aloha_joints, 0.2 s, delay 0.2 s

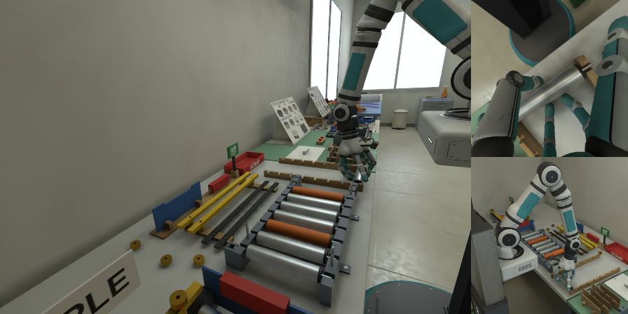R joints 17 33 135 1 29 -17, 329 -81 32, -26 9 -96, 97 -1 -26, 44, tips 0 -30 146, 113 -37 129, 18 24 147, -18 25 146, -113 -37 129. Torso joints 717. Base. Camera 294 873 421, 50 -81 -31, -86 -50 -8
[0.304, 0.568, 2.353, 0.022, 0.498, -0.299, 0.28, 0.000, -0.030, 0.146, 0.113, -0.037, 0.129, 0.018, 0.024, 0.147, -0.018, 0.025, 0.146, -0.113, -0.037, 0.129, 0.717, 0.000, 0.000, 0.000]

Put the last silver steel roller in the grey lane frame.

[0.305, 0.577, 2.355, 0.023, 0.484, -0.301, 0.28, 0.000, -0.030, 0.146, 0.113, -0.036, 0.129, 0.018, 0.024, 0.147, -0.017, 0.024, 0.146, -0.113, -0.037, 0.129, 0.717, 0.000, 0.000, 0.000]
